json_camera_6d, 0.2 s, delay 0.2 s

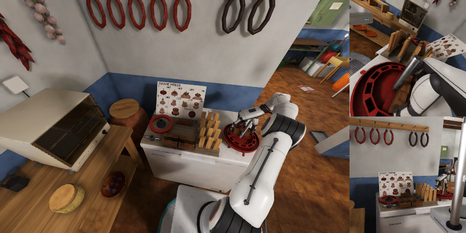R 499 98 871, -2 79 61, -98 -14 15, 83, tips 22 -4 176, 22 136 178, 9 63 91, -14 60 81, -31 59 74. Base. Head 12 46. Camera 1637, 0 -69 -72
{"arm": {"position": [0.499, 0.098, 0.871], "rotation": [-0.207, 0.594, -0.777, -0.978, -0.143, 0.151], "gripper": 0.083, "thumb": [0.022, -0.004, 0.176], "index": [0.022, 0.136, 0.178], "middle": [0.009, 0.063, 0.091], "ring": [-0.014, 0.060, 0.081], "little": [-0.031, 0.059, 0.074]}, "base": [0.000, 0.000, 0.000], "head": [0.205, 0.806]}

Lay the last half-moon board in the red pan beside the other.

{"arm": {"position": [0.491, 0.061, 0.835], "rotation": [-0.207, 0.594, -0.777, -0.978, -0.143, 0.151], "gripper": 0.089, "thumb": [0.022, -0.009, 0.176], "index": [0.022, 0.141, 0.178], "middle": [0.009, 0.062, 0.104], "ring": [-0.014, 0.057, 0.090], "little": [-0.031, 0.056, 0.082]}, "base": [0.000, 0.000, 0.000], "head": [0.204, 0.806]}
